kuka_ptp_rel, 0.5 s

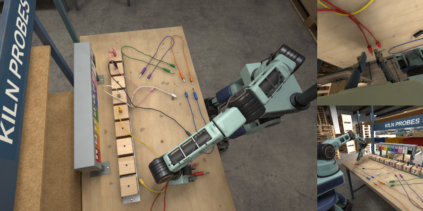R joints -37 72 -18 45 34 95 25, 463 357 68, -55 4 -84, -7 -100 0, 30. Torso joints 384. Base. Camera 664 421 1008, -10 -40 -91, -99 16 4

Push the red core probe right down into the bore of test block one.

PTP_REL {A1 -1.86, A2 -1.60, A3 0.39, A4 6.68, A5 -0.08, A6 -4.55, A7 -1.72}
GRIP(29.9)
